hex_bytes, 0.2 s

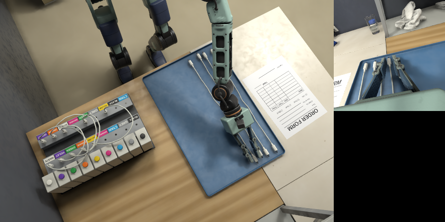R 330 1131 137, 45 45 -77, -86 0 -51, 21. Base. Camera 1160, 0 96 26, 100 0 0

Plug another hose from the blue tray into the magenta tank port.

7CC8048188087E980DD82800800800
